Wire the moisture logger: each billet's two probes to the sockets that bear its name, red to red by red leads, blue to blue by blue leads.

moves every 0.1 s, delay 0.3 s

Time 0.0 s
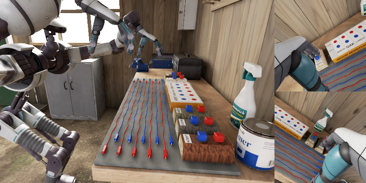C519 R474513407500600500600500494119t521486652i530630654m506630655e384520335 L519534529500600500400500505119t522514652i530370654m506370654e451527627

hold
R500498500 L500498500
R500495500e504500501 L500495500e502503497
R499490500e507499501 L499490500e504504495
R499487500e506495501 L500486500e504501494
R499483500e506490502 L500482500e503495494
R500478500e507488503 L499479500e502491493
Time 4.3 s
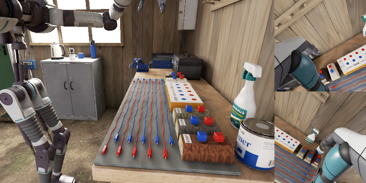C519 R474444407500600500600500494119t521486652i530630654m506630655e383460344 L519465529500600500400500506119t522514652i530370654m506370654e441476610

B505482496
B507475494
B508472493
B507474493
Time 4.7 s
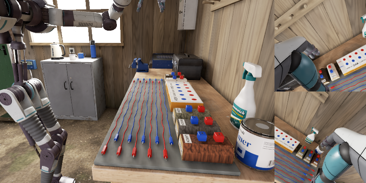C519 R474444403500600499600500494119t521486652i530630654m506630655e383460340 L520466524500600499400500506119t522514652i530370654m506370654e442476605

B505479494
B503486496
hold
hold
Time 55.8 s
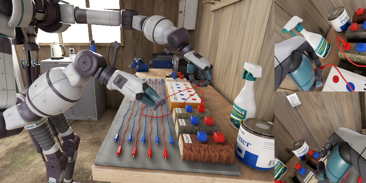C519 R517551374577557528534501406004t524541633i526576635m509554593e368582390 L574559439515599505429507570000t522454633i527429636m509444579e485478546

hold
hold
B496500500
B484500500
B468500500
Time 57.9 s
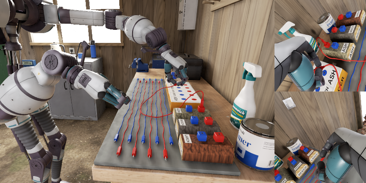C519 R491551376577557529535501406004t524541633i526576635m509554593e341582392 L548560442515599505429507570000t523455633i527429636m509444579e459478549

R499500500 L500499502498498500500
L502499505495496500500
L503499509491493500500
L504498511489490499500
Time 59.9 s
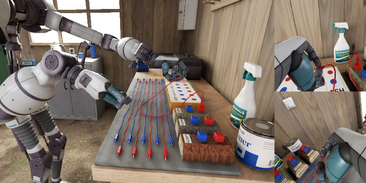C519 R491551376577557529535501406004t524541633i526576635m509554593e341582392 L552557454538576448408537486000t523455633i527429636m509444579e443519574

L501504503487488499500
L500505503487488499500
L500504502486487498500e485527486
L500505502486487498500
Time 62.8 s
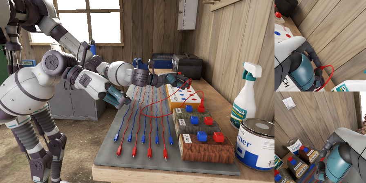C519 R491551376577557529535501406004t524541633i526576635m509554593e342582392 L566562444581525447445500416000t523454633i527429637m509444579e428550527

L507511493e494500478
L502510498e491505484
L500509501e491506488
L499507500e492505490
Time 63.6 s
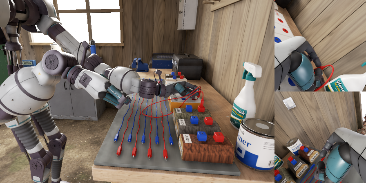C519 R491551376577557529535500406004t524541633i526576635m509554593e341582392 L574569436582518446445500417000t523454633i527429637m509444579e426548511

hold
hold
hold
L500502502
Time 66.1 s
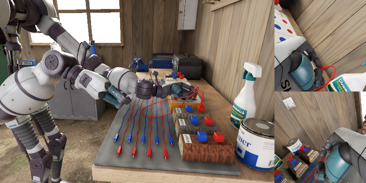C519 R491551376577557529535500406004t524541633i526576635m509554593e341582392 L570570437582518446445500417000t523454633i527429637m509444579e426550517

L502498499e506494503
L505503499e504496497
L508501498e501497492
L509501498e499497487
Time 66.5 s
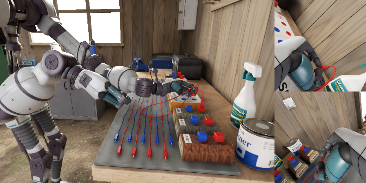C519 R491551376577557529535500406004t524541633i526576635m509554593e341582392 L569567437582517446445500416000t523454633i527429637m509444579e428548519

L507503498e496499484
L504507499e493503485
L500510499e491505486
L499509500e491505489
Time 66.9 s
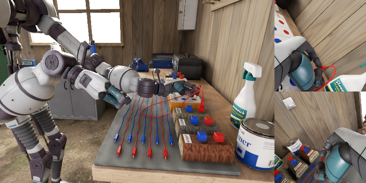C519 R491551376577557529535500406004t524541633i526576635m509554593e342582392 L573568437582518446445500417000t523454633i527429637m509444579e427547514

L500506501e494503492
Le496503496
L500506501
hold
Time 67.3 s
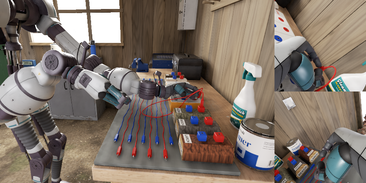C519 R491551376577557529535500406004t524541633i526576635m509554593e341582392 L573570436582517446445500417000t523454633i527429637m509444579e424549509

hold
L500502502
L499498503e502500507
L497498502e503499509
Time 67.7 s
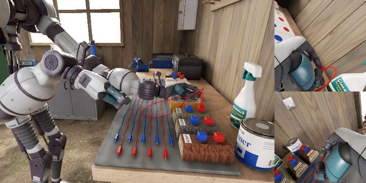C519 R491551376577558529535501406004t524541633i526576635m509554593e341582392 L573572436582518446445500417000t523454633i527429637m509444579e424549508

L496498501e502500508
L495499499e500502507
L494500499e500502508
L494500499e500502508
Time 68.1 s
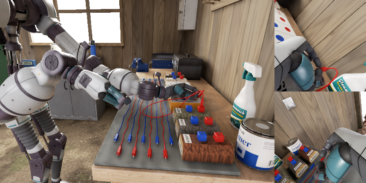C519 R491551376577557529535500406004t524541633i526576635m509554593e341582392 L573571437582518446445500416000t523454633i527429637m509444579e425550511

L494499500e501501508
L494501500e501502508
L495501501e501501508
hold
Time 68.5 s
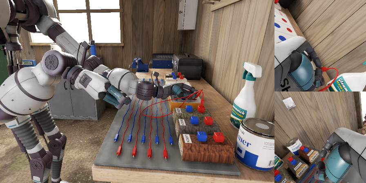C519 R491551376577557529535500406004t524541633i526576635m509554593e342582392 L570571437582518446445500416000t523454633i527429637m509444579e425551515

hold
hold
hold
hold
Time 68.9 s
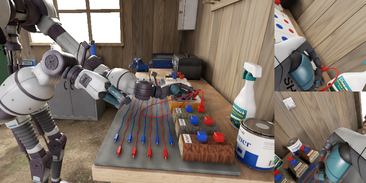C519 R491551376577557529535500406004t524541633i526576635m509554593e341582392 L568571437582518446445500416000t523454633i527429637m509444579e425551517

L499494501
L498490501e504499509
L499492500e507495509
L502498500e507494504
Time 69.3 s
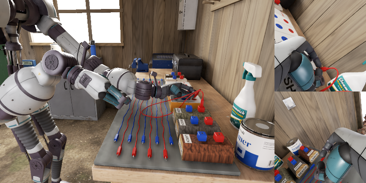C519 R491551376577557529535501406004t524541633i526576635m509554593e341582392 L568570437582518446445500417000t523454633i527429637m509444579e425551517

L507501500e504494497
L510502501e502495492
L511500501e500497489
L510502501e498499487
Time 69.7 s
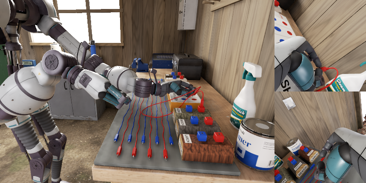C519 R491551376577557529535500406004t524541633i526576635m509554593e341582392 L569568437582518446445500416000t523454633i527429637m509444579e427549519

L505507500e494502486
L502509500e491505487
L500508500e492505489
L499508501e494504493
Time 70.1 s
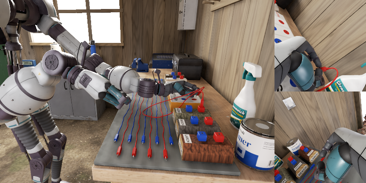C519 R491551376577557529535501406004t524541633i526576635m509554593e341582392 L573569437582518446445500417000t523454633i527429637m509444579e427548514

Le497501496
L500502500
hold
hold
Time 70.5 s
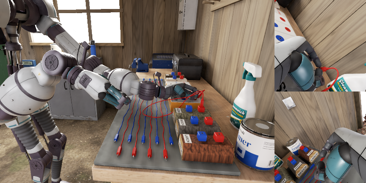C519 R491551376577557529535500406004t524541633i526576635m509554593e341582392 L573572438582518446445500417000t523454633i527429637m509444579e424550510

L500503500
L499503500
L497503500
L495503500
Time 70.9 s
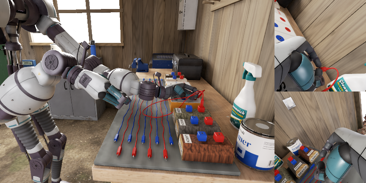C519 R491551376577557529535501406004t524541633i526576635m509554593e341582392 L573572437582518446445500417000t523454633i527429637m509444579e424549510

L493503500
L493503500e499505508
L492503500e501503510
L492503500e500503510
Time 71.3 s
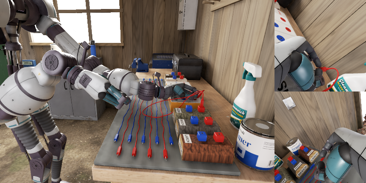C519 R491551376577557529535501406004t524541633i526576635m509554593e341582392 L572572437582518446445500417000t523454633i527429637m509444579e423551511

L494502501e500503509
L494503501e500504509
L495503501e499503506
L496502501
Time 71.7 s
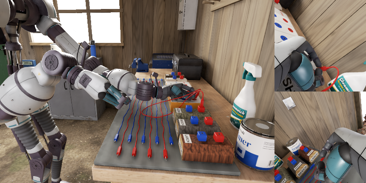C519 R491551376577557529535501406004t524541633i526576635m509554593e341582392 L569572437582518446445500417000t522453633i527428638m509444579e424552514

Lt504485493i505522485m500500499
Li505521485
hold
Lt504484492i505521485
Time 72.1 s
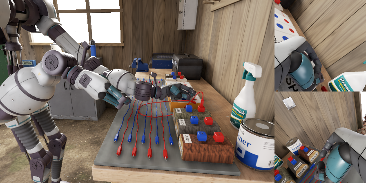C519 R491551376577557529535501406004t524541633i526576635m509554593e341582392 L568572437582518446445500417000t523446628i527432636m509444579e423552516

hold
L500500500500500500500
hold
hold
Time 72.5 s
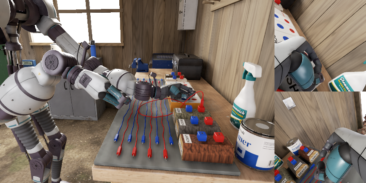C519 R491551376577557529535500406004t524541633i526576635m509554593e341582392 L568572437582518446445500417000t523446629i527433636m508444579e423552516

Lt504485491
Li505520485
Rt500498500i500502500 L499499501t504487492i505519486m500500501
Rt500495500i499505500 L497494503t502495496i503510491m500502503e503500511
L494488509501500500500t501507501i501497497m500500507e502503521
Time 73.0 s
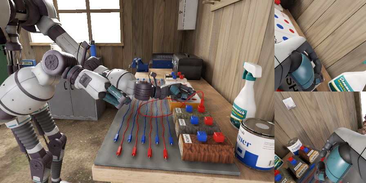C519 R491551376577557529535500406004t524541633i526576635m509554593e342582392 L568572437582518446445501417000t523446629i527433636m508444578e423552516

L489481519503502501500t500515503i499489500m500502510e495511531
Ri500501500 L484480529506503503500m500502510e490516542
L481479536510505504500t500509503i498492502m500500507e493512553
R500500501 L480483538513507506500i499498501m500499504e496506559
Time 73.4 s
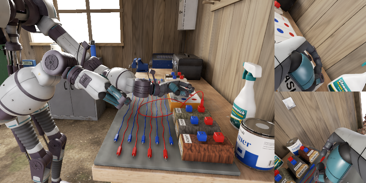C519 R491551376577557529535501406011t524536633i526581636m509554593e342582392 L564566443581521445444502417000t524455631i528427634m509446587e423555524

R502499501498498500500 L480485540515508506500t500500501e497499562
R503499503496496501500 L479488541515508506500i500501500e498494562
R505499504493492502500 L479489543515508506500m500500501e499489562
R507499506491489503500 L479491544515508507500t500499500e499485562
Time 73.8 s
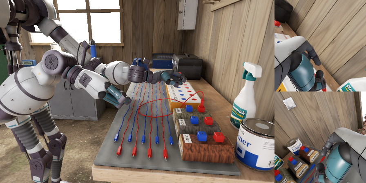C519 R491550377577557529536499407011t524536633i526581636m509554593e341582391 L556560458575536444437511423006t524461633i527422636m508446592e420558548

R510498507489487503500 L479492544516508507500i500501500e498480560
R512498510488486503500 L479493545516508507500t500498500e497476558
R513498511488486503500 L480494546515508507500i500501500e496474557
R513500512489486503500 L479497546515508507500e495472555
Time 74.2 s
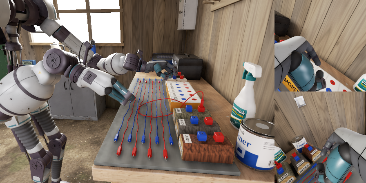C519 R495550380569565532552487415011t524536633i526581636m509554593e342577381 L545556479563557448427522436005t524460633i527423636m508446593e419552574

R514500513489486503500 L480497545515508507500e493470552
R515497513489486503500 L480495545515508507500e492467549
R516499513488487503500 L480497545515508507500e490467546
R516501514488487503500 L480499546515507507500e488467543
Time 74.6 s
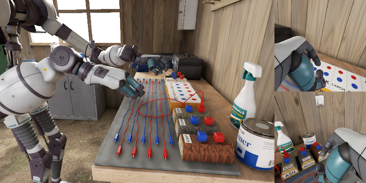C519 R500549386559574533568476431011t524536633i526581636m509554593e347569368 L535555499552574456418528450003t524459633i527424636m508446593e416541597

R516500515489486503500 L480500546515507507500e487467540
R517499516489486503500 L480500545515508507500e486466538
R517501516489486503500 L481502545515508508500e485468535
R518499516489486502500 L482503545515507508500e485469531
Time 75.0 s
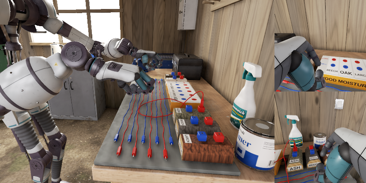C519 R506549391550581530580469449011t524536633i526581636m509554593e355560358 L527555516542585468412529463003t524459633i527424636m508446593e411527616

R518500516489486503500 L482504544515507507500e484471528
R519501516489486503500 L482505542515507507500e483473525
R519501517489486503500 L482507540515507507500e484475521
R519500517488486503500 L483508540515507507500
